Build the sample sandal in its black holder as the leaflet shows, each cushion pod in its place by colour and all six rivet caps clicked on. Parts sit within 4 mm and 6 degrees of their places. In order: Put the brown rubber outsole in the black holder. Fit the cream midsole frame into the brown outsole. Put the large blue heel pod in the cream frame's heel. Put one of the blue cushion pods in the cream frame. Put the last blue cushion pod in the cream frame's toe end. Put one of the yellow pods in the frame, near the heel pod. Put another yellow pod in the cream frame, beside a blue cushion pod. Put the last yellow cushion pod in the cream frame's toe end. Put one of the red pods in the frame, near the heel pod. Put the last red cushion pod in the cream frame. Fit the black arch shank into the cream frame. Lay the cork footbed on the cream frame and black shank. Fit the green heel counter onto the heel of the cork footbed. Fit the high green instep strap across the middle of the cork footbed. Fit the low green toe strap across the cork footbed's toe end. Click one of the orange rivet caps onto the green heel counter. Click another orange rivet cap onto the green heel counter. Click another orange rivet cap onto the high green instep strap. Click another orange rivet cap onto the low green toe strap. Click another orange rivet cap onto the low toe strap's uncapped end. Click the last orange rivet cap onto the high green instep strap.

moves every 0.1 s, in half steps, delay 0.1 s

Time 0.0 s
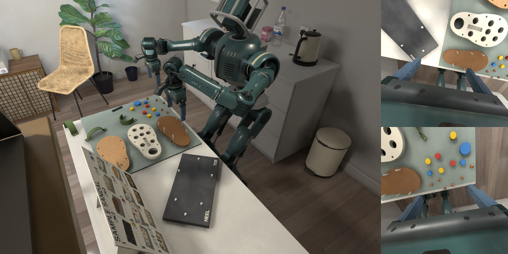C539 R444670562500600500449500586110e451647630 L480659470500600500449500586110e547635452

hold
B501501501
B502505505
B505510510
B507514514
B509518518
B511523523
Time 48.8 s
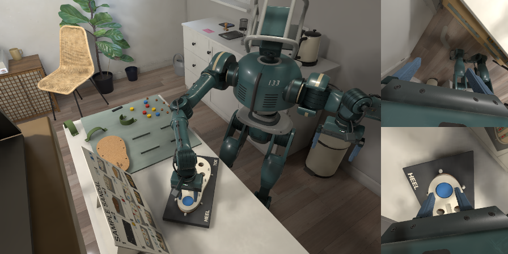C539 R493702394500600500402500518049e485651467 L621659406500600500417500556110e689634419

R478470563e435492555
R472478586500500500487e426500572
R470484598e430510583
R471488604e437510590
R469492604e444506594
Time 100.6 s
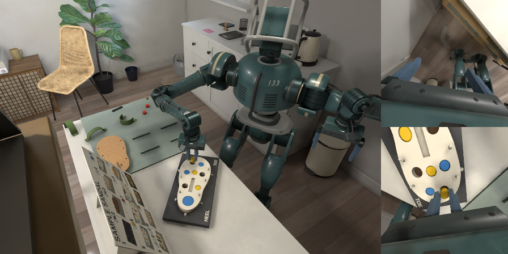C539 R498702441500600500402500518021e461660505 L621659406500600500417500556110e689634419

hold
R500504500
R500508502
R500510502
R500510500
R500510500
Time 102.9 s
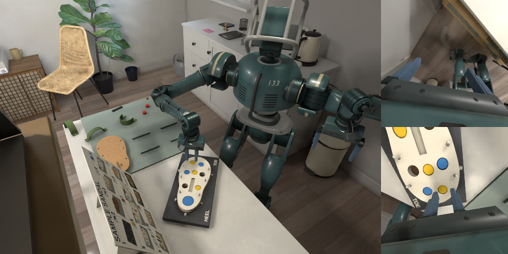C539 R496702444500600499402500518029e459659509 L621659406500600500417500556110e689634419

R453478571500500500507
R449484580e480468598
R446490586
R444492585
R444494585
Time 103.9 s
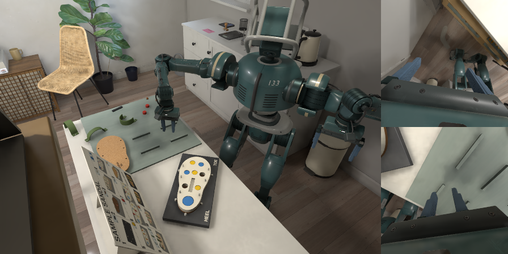C539 R466697490500600500401500517036e463638565 L621659406500600500417500556110e689634419

R444502587
R444504587
R442506587
R444508585e544466540
R444508585e540474536
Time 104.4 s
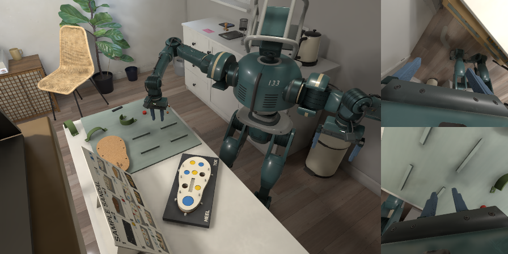C539 R448699516500600500402500517036e476625582 L621659406500600500417500556110e689634419

R444510587500498500500e535480529
R444512587
R444514585
R444516583
R449520578
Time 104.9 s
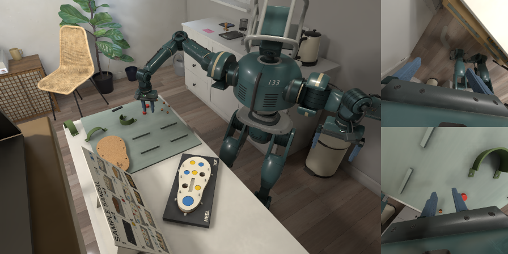C539 R433703540501600500401501517036e484621587 L621659406500600500417500556110e689634419

R455526569
R469528549
R481526529
R492516513
hold
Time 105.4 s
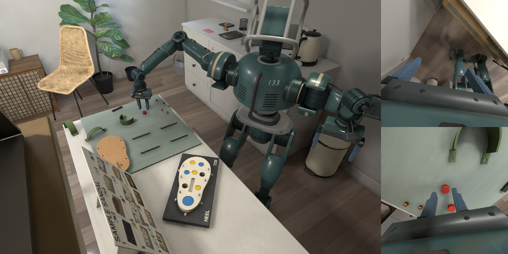C539 R426708549500600500401501516036e483621587 L621659406500600500417500556110e689634419

hold
hold
R500512500
R500526500
R500528500
R500520500
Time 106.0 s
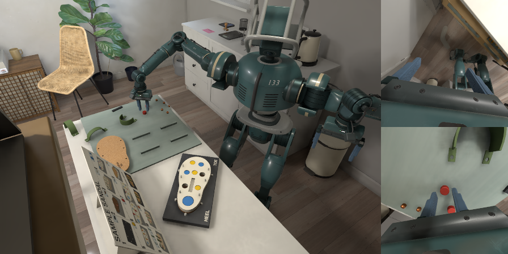C539 R426713549500600500401500516036e482622586 L621659406500600500417500556110e689634419

R500512500
hold
hold
R500498500500500500482
hold
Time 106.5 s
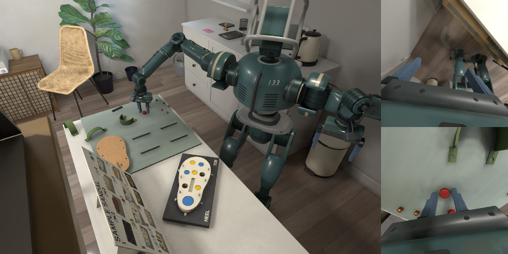C539 R426714549500600500401500517036e481623586 L621659406500600500417500556110e689634419

R500500500
hold
hold
hold
R500490500
R500480498
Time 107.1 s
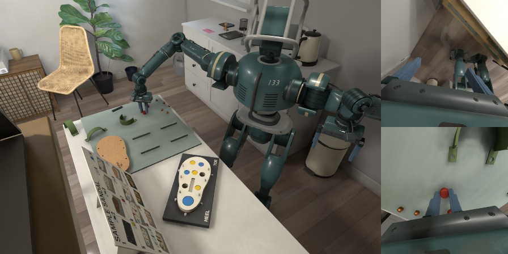C539 R426713549500600500401500516021e481622586 L621659406500600500417500556110e689634419

R507472485
R514468466
R526466444
R534468423
R540472412e485516491
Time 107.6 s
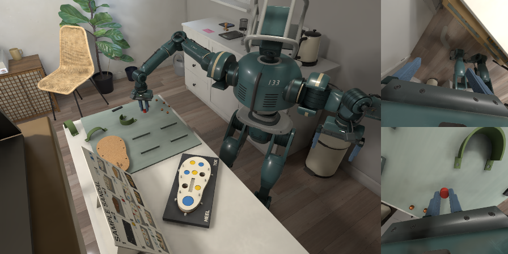C539 R432705537500600500401500517021e482621586 L621659406500600500417500556110e689634419

R541476408
R541478406
R544482404
R544484404
R541486406
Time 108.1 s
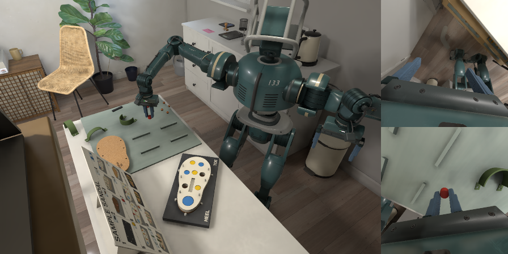C539 R443699514500600500401500517021e473628579 L621659406500600500417500556110e689634419

R541486406
R544486404500502500500
R544488404
R542490404
R542490404
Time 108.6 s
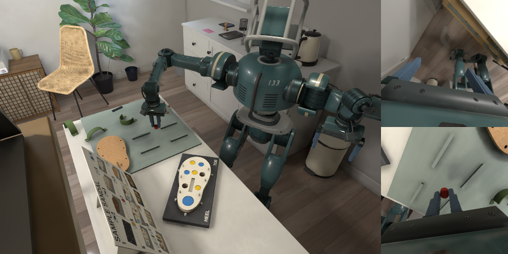C539 R454695488500600500402500517021e461641560 L621659406500600500417500556110e689634419

R544490404
R544492404e476530398
R544494404e484528396
R544494404e493528395
R544498404e499518394
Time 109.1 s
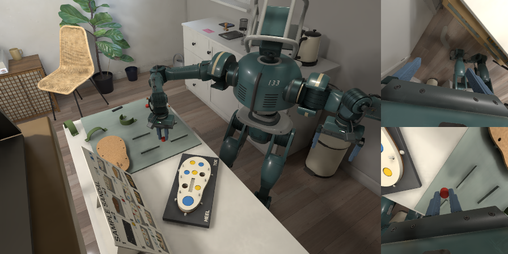C539 R468693459500600501402500517021e455651531 L621659406500600500417500556110e689634419

R542498404498502500500e507514396
R542498404e514510399
R544502404e522508398
R544506404
R544508404
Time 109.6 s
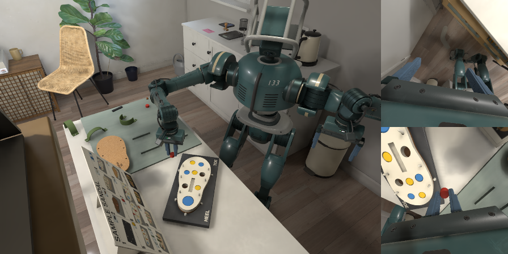C539 R480693432500600500402500518021e460653503 L621659406500600500417500556110e689634419

R541512406
R538520411
R534528423
R522534447
R511532472
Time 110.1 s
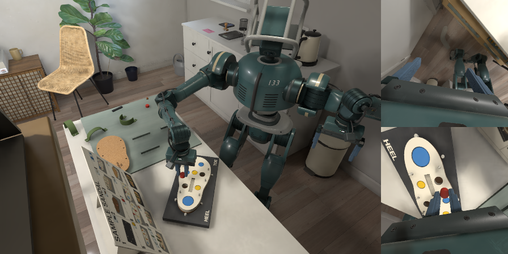C539 R489698411500600500402500518021e471655482 L621659406500600500417500556110e689634419

R504522491
R500508498
hold
hold
hold
R500504500
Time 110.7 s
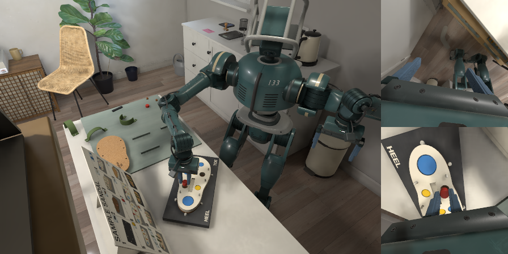C539 R490702409500600500402500518021e472656482 L621659406500600500417500556110e689634419

R498508500
R498510500
R500510500
R500510500
R500510500
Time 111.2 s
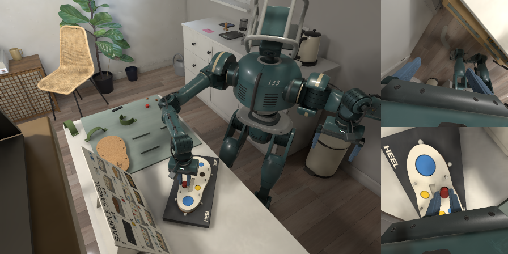C539 R490705409500600500402500518021e472657482 L621659406500600500417500556110e689634419

R500510500
R500510500
R500510500
R500510500
hold
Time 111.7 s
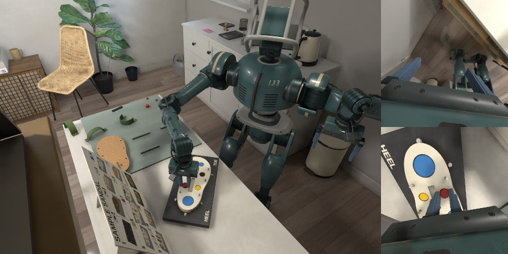C539 R490707409500600500402500518021e473659482 L621659406500600500417500556110e689634419

R500502500500500500510
R500500500500500500508
hold
hold
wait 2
R500486500
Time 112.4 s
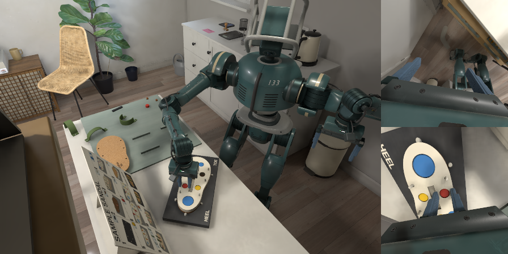C539 R490707409500600500402500518029e473659482 L621659406500600500417500556110e689634419

R499470504
R493464517
R485468536
R477472561e460486554
R469476582500500500507e454492573
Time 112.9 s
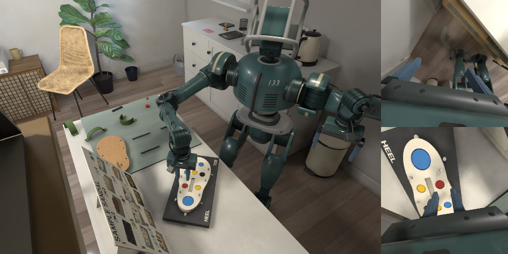C539 R487699417500600499402500518029e467655489 L621659406500600500417500556110e689634419

R463482595e456498588
R462488599e461498594
R461492601e466492598
R461494601
R463498601
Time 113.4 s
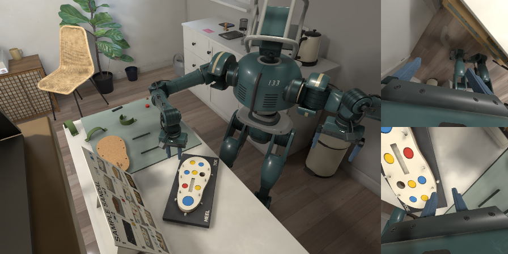C539 R475695446500600499402500518036e457654515 L621659406500600500417500556110e689634419

R461498601
R461500601
R462500599
R462500599502498500500
R462500599
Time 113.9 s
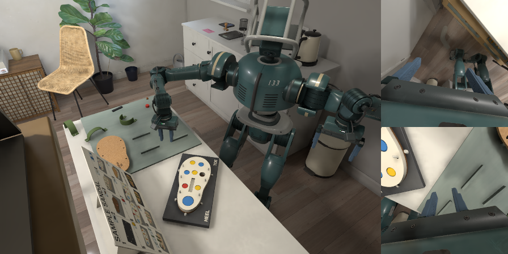C539 R465695474500600500402500517036e456648546 L621659406500600500417500556110e689634419

R462502599
R462504599
R462504599
R461504601
R461506601
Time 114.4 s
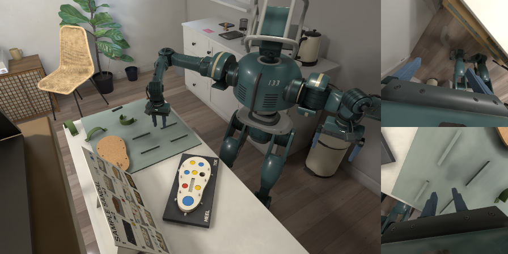C539 R454696501500600500402500517036e468633572 L621659406500600500417500556110e689634419

R462506599e556452561
R462506599
R462508599500498500500
R462510599
R462510599
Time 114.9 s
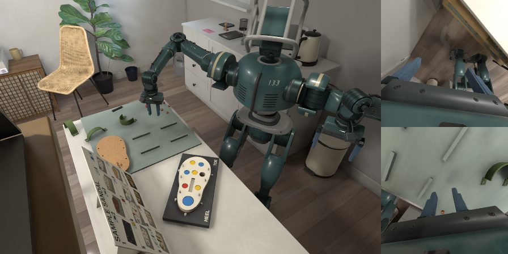C539 R443698529500600499401500516036e483620587 L621659406500600500417500556110e689634419

R462510599
R462512599e533492520
R462516597
R462518597
R465520591
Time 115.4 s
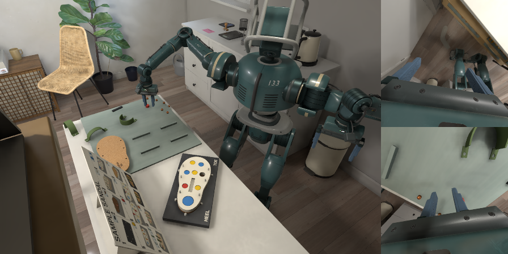C539 R433703556500600499401500517036e491618592 L621659406500600500417500556110e689634419

R469524580
R477526559
R485526536
R493516515
hold
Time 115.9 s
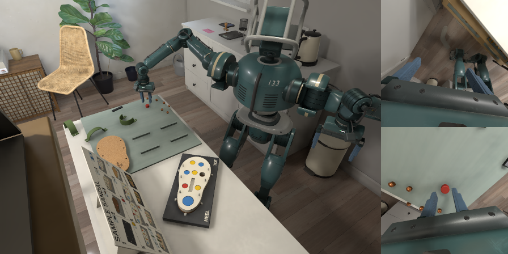C539 R428708567500600500401500516036e491619592 L621659406500600500417500556110e689634419

R500498500
hold
R500502500
R500514498
R500526498
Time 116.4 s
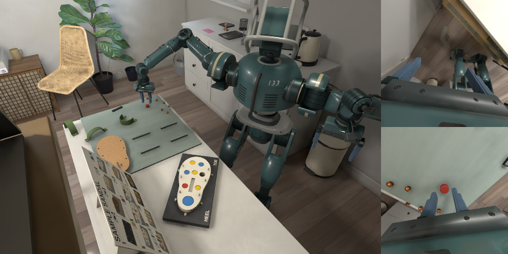C539 R428709567500600500401500516036e490620592 L621659406500600500417500556110e689634419

R498528498
R498522500
R500512500
hold
R500500500
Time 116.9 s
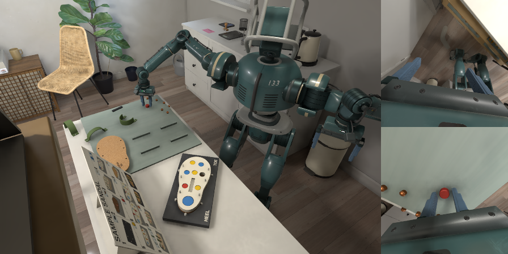C539 R428714567500600500401500516036e488621591 L621659406500600500417500556110e689634419

R500500500500500500482
hold
R500500500
hold
hold
hold
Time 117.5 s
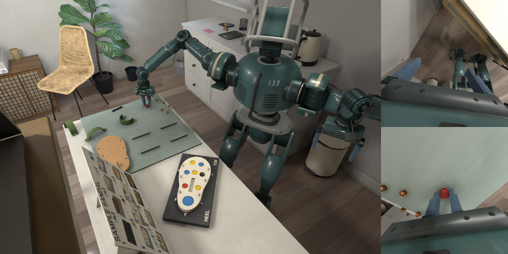C539 R428714567500600500401500517022e488621591 L621659406500600500417500556110e689634419

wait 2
R500490500
R502480498
R509472483
R519468465
R531470441
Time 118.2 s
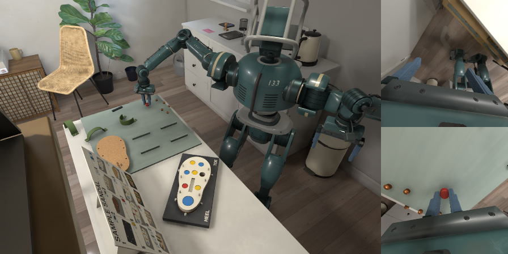C539 R430708563500600500401500517021e491619592 L621659406500600500417500556110e689634419

R541472420e504492501
R547476409e496498497
R550480403e491498494
R552484404e482502489
R552486404e474508485
